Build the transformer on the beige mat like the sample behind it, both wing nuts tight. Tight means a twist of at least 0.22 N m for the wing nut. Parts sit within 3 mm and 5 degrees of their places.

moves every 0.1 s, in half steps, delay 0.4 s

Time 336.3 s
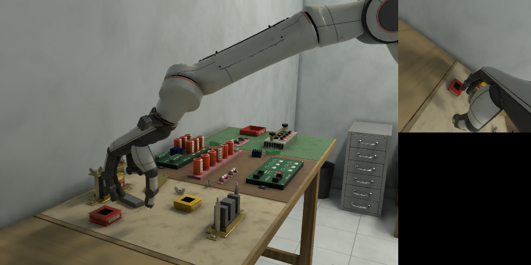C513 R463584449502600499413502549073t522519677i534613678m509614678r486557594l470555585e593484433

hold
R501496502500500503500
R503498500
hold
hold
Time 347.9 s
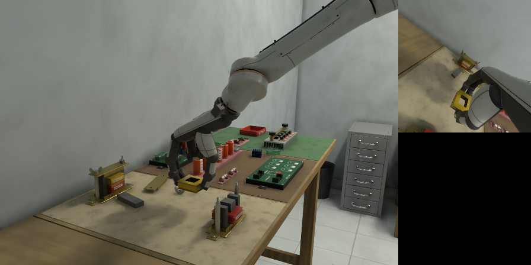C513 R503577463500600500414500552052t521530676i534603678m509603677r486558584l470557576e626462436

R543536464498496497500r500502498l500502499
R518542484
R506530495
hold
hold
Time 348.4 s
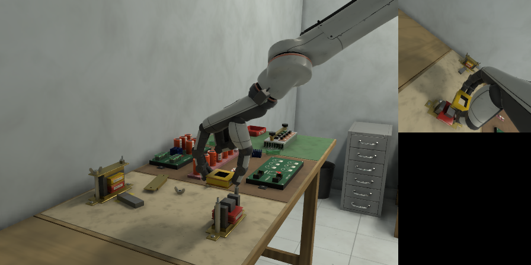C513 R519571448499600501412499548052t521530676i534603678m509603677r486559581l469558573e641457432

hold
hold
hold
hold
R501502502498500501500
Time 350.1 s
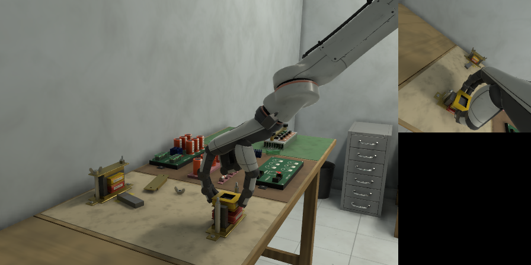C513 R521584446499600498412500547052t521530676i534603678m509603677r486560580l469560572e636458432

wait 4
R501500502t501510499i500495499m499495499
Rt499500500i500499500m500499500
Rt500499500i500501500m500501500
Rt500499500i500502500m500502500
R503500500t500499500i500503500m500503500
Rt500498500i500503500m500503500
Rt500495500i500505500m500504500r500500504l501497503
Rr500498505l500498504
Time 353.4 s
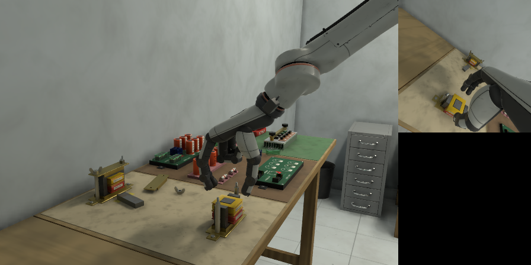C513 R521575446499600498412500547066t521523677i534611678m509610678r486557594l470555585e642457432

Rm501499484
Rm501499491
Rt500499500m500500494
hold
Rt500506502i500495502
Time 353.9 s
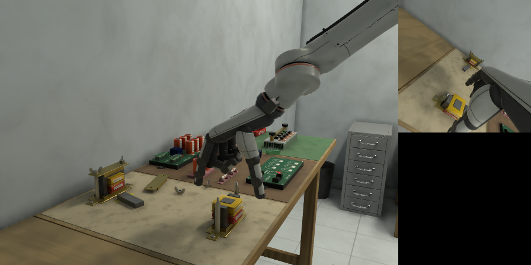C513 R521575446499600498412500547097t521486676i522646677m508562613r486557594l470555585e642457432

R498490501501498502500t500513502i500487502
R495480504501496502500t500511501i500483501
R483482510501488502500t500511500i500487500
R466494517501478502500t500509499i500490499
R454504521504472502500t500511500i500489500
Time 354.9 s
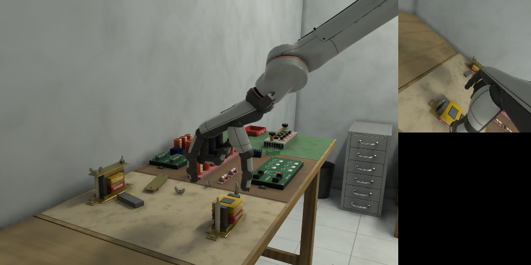C513 R513574449498600501405498531066t521505677i522623678m509562606r486557594l470555585e635459434

R458506521504474505500t500499500i499500500
R455508520504474505500t501508499i501489499m500500498r500500498l500500498
R454508521504472505500t500501500i500499500m500501500r499500500l500501500
R448510523505466504500t500505500m500500501r499500500l500500501
R440510526505464504500t499502501m500500501r500500501l500500501
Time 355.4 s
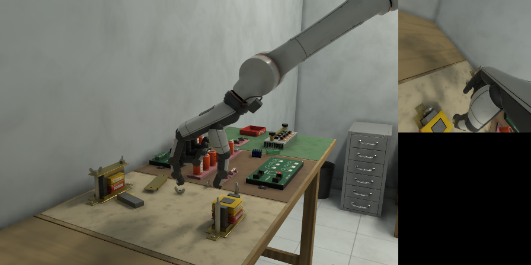C513 R503576454497600503400496509043t521521677i522607678m509562606r486557594l470555585e626462437

R436512527505462504500t500503500
R435512530507460503500
R437512529507460503500
R437512529507460503500
R437510529506462501500
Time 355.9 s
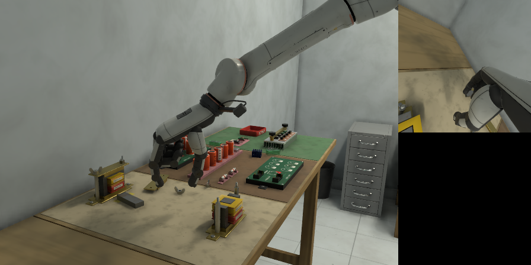C513 R486579462493600507403495476037t521526677i522606678m509562606r486557594l469555585e609472446

R438512527506464501500
R444514526507466503500
R454516521507470503500
R469518515504480502500
R484522509501492502500
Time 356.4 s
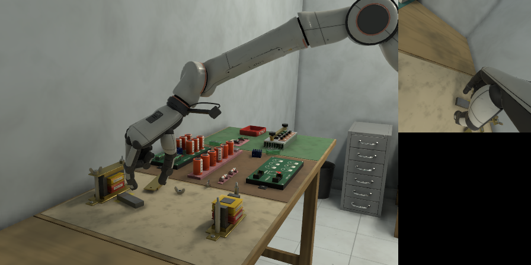C513 R468582470490599510419498442035t521527676i522606678m509562605r486557594l469555585e590492455

R495516504
hold
hold
R503496500500500500500
hold
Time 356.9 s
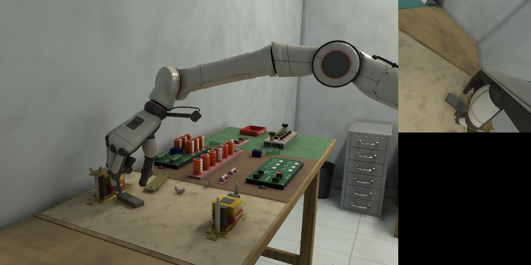C513 R459587474487598512432500427035t521527676i522606678m509562605r486557594l469555585e582508459

hold
hold
R503512500t500504500i500497500
R503526500501498502500t500505500i500496500
R503532500
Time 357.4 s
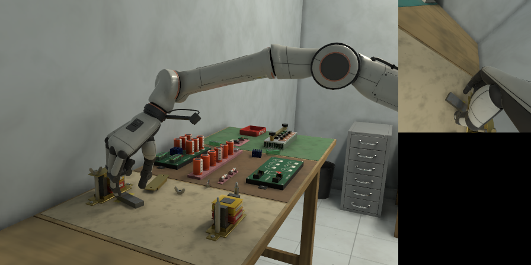C513 R459588475487598512432500427035t521527676i522606678m509562605r486557594l469555585e582508459

R503526500t500506500i500494500
R503514500t500510500i500489500
Rt500511500i500489500
Rt500510500i500488500
Rt500509500i501486500
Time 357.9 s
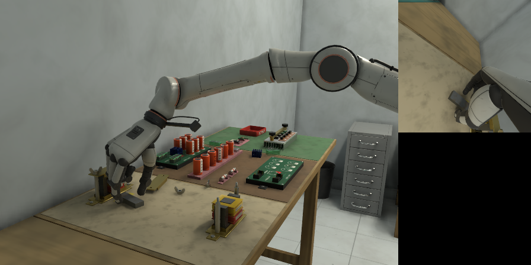C513 R459594475487598513432500427028t522532677i522602678m509562605r486557594l469555585e581510459

Rt501511497i502485496m500500498r500500498l501500499
Rt502523491i504474490m500500495r500500496l501501496
Rt503529488i506469486r500500496
R506498501t503531487i506467486m500500495r500500496l501501496
R510480500500504497500t503534487i506465486m500500496r500500496l501501497
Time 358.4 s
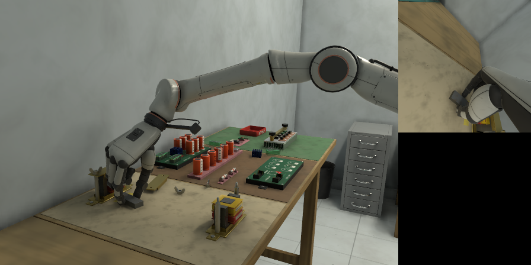C513 R458594474486598512432499426010t522545677i522591679m509562605r486557594l470555584e581510459

R516462495499508498500m500500496r500500496l501501497
R528456487500516500500m500500496r500501496l500501497
R545464480499526498500m500500496r500501496l500501497
R554472476497530500500t506534486m500500496r500501496l500501497
R562472473497536500500m500500496r500501496l500501497
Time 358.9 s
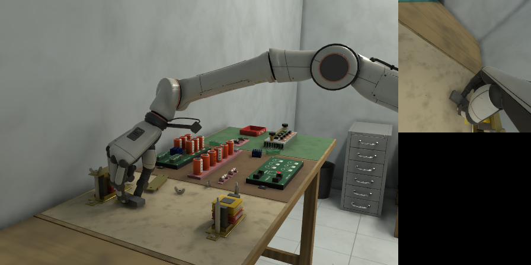C513 R460592474487598512430500429007t521547675i525589677m509562597r486557587l470557578e583506459

R573470467499542498500
R576470465499544498500m500501497r499501498l500501498
R568472468499540498500m500502498r499502498
R563474471500536497500
R559476472500534497500
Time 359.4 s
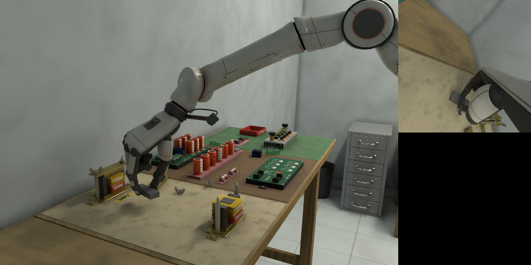C513 R475584467492599513411499454007t521547675i525589678m509562591r486558582l469559574e598481450

R553476474500532497500t507534487r500502499
R548478478500528497500
R546480479502528496500
R548480480502528496500
R546480479503528498500
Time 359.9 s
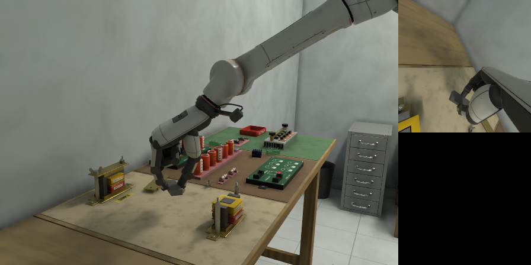C513 R491579459497599514401499487008t522547675i525589678m509564589r486560580l469560573e615467440

R548480478503528498500
R546480479503528498500
R551476478503532498500
R563472471503540498500
R568476471506542498500
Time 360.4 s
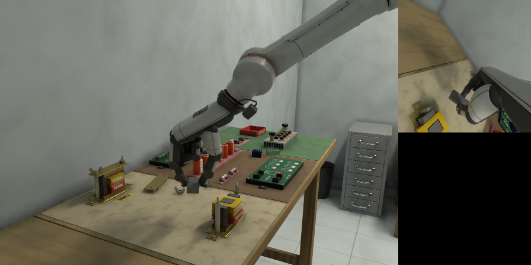C513 R505575452502599515401500513008t523547675i525589678m509564589r486561579l469560572e627461434

R550496481506532498500
R527512490503518498500
R510510497
R503500500500502497500t506535486
hold
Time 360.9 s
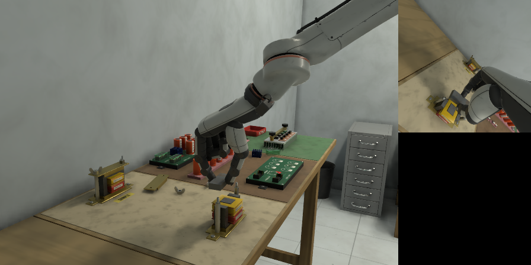C513 R520571445506599516410499544008t524547675i525589678m509564589r486561579l469560572e638458430

hold
hold
hold
hold
R502498503500500497500
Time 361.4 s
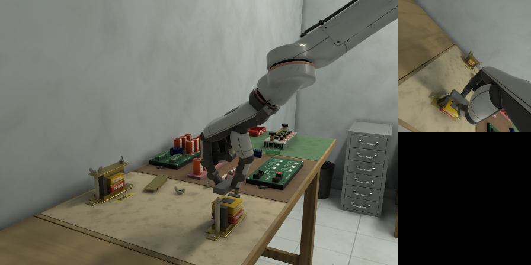C513 R521572445508598516412500547008t525547676i525589678m509564589r486561579l469560572e637458430

R504500505501498494500
R505502506503498493500
R505506504
R504518502502500499500
R503530500
R501530502500500500500
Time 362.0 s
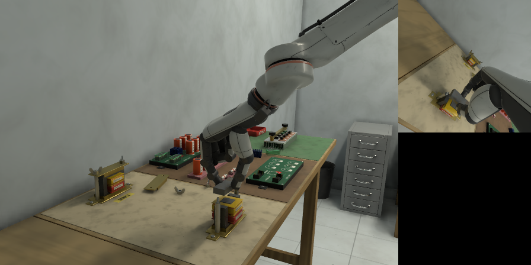C513 R521572445511598516412502547008t526547676i525589678m509564589r486561579l469560572e637458430

R501520502
R503510500
hold
hold
hold
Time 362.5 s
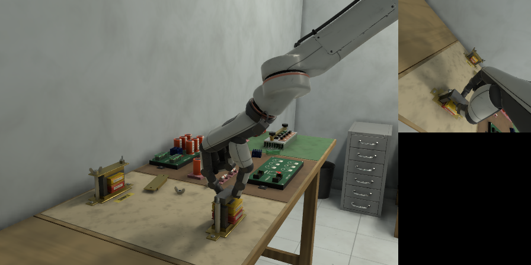C513 R522579446513598517412503546008t526547676i525589678m509564589r486561579l469560572e632459429

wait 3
R504500502t502518494i501482494
Rt500501500i500499500
R501500502t500499500i500501500
R501500502t500499500i501501500
Rt500499500i500502500
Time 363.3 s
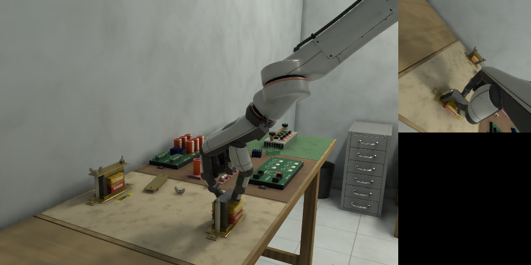C513 R522580446513598517411503546008t526547676i525589677m509564589r486561579l469560572e632459429

Rt500498500i500503500
Rt499492500i499507500m500499506r500497504l501497503
Rt497491500i498509500m500499508r500496505l500498504
Rt497494501i497509501m500499508r500497509l501497508
Ri496507501m500500508r500499506l500499505
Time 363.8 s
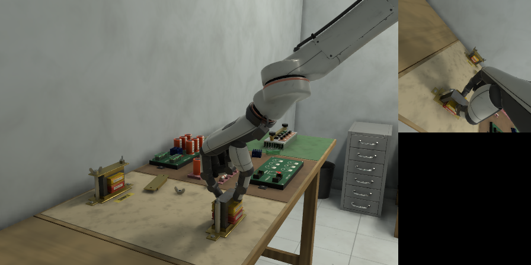C513 R522580446513598517411503546013t525543676i525592678m509564589r486561579l469560572e632459429

Rt498501500i498500500m500499507
Ri500496500m500498505r500500503l500500502
Ri500494500m500500503r500500503l501500502
R501496502i500496500m500500502r500500503l501500502
R501486502r500500503l501500502
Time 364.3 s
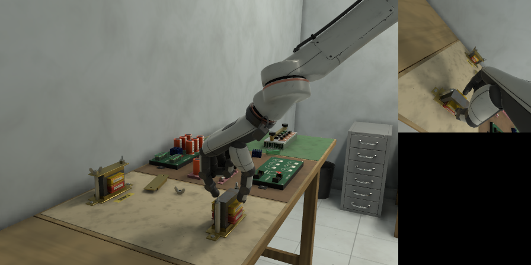C513 R522580446513598517411503546025t522536677i521602678m509562601r486557588l469556580e632459429

R503468500r500500503l500500502
R503454500
R503450500l500499501
R501462502
hold
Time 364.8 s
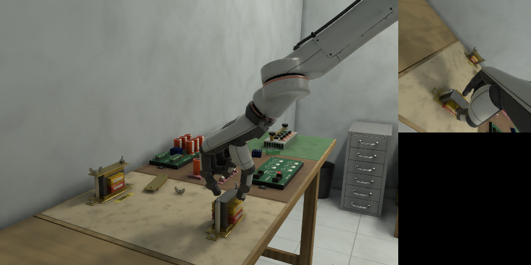C513 R522577446513598517411503546021t521537676i521597678m509561605r486557593l470556583e634459430

hold
hold
hold
Rt500498501i500502501
Rt500487503i499515503
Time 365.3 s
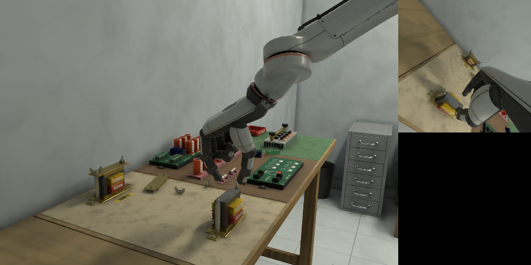C513 R522570446513598517411503546021t521537676i521597678m509561605r486557594l469555584e637458430

Rt499469503i499530502
Rt500459500i500543498
Rt500461496
Ri501521495
hold
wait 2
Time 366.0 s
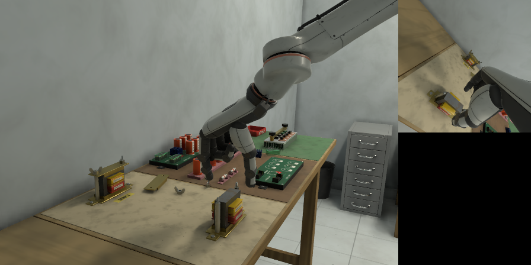C513 R522570446513598517411503546064t521509680i520627681m509561605r486557594l469555584e637458430

Ri500506498
R503496500t500505501i500502499
R501490502t500511501i500496500
R500482503t500515501i500490500
R492474513t500513500i500493499
R483472527498498501500t500512500i500496498
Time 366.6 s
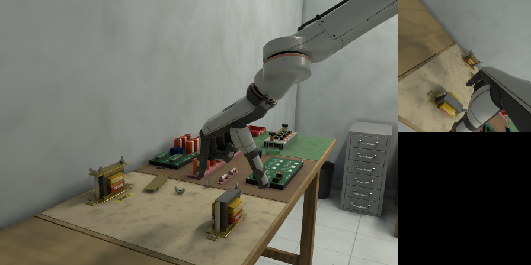C513 R522570446513598517411503546096t521485675i521643678m509561605r486557594l469555584e637458430

R471486541496496501500t500512500i500495499
R463506551494494502500t500513500i500490500
R460520557495494504500t500511500i500488500
R460522557495494504500t500510499i500489500
R458524555495494504500t500509494i500489496
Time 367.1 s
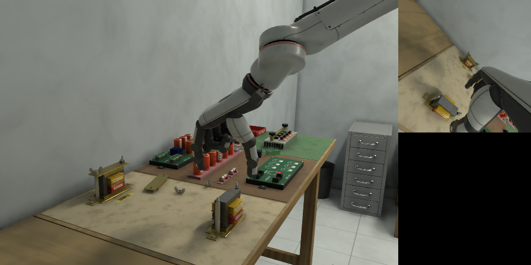C513 R518565451512598516411504545068t521507677i521630678m509561605r486557594l469555584e636458431

R460524557496494505500t500510488i500488490
R458524558495494506500t501508486i501488483
R458522558495494506500t500504491i502490482
R458524558496494505500t502505489i501497491
R460524557496494505500t501507492i501495495
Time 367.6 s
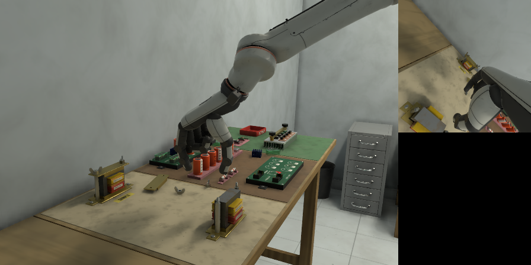C513 R506571465510599512408505539040t521524671i522610674m509561605r486557594l469555584e625462436

R458524555496496505500t501504495i500499498
R460522557496496505500t500501498i500499498
R460522557496494505500
R458524558495494506500
R458524555495494506500
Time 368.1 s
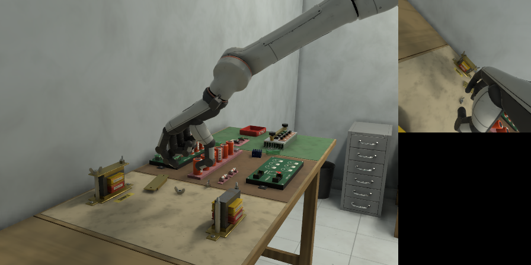C513 R494578480507599508406504534025t523534655i523599657m509561605r486557594l469555584e613469444

R460524557496494505500
R458524555496494505500
R458524555496496505500
R464526549496496505500
R469528542497496507500
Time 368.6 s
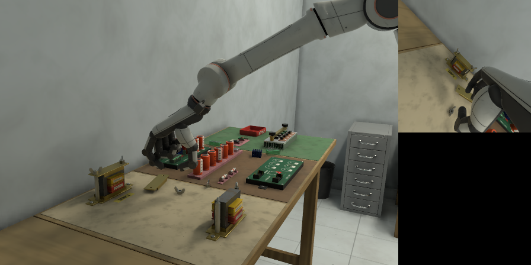C513 R483585495504600504404503528026t523533655i523600656m509561605r486557594l469555584e602479453

R480528530
R491522514498498504500
R497514502
R502506499501500502500
hold
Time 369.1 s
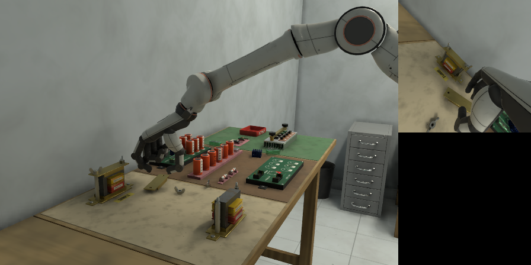C513 R474591507501600501403501525026t523533655i523600656m509561605r486557594l469555584e595490461

hold
hold
hold
hold
R502512499
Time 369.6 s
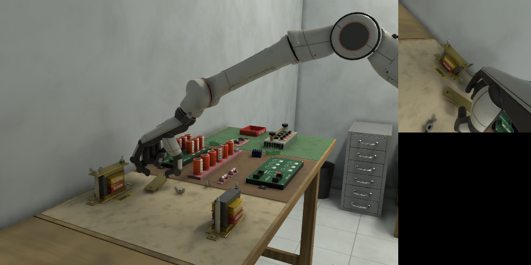C513 R473594508500600500403500524026t523533655i523600656m509561605r486557594l469555584e593492462

R502526499
R502532499
R502522499t500505500i500498500
R502512499t501510500i501492500
Rt501512500i501489500
Rt501500500i500499500
Rt500503498i500497498m500500499r500500498l501501499
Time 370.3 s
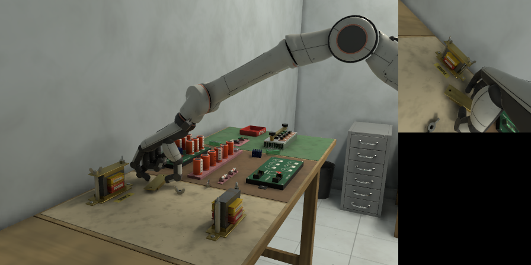C513 R473600508500600500403500524026t523533655i523600656m509561605r486557594l469555584e592495463

Rt501511494i502489494m500500496r500500496l501501497
R503498500t502521491i504481491m500500495r500500496l501501496
Rm500500495r500500496l501501496
R503492500t502521492i503479491m500500495r500500496l501501496
R506474495500502500500i503479491m500500496r500500496
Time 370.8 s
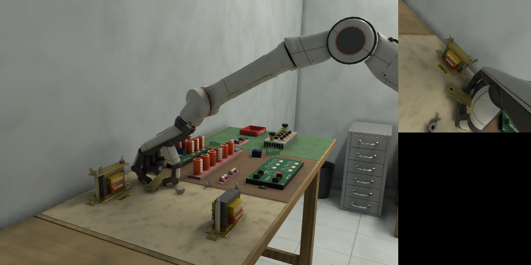C513 R473601508500600500403500524017t524540655i524595656m509561605r486557594l470555584e591495463

R514456485m500500496r500501496l500501497
R537450456500506500500m500500496r500501496l500501497
R560456427500508500500
R573458413500510500500t503522490m500500496r499501496l500501497
R574460412500510500500
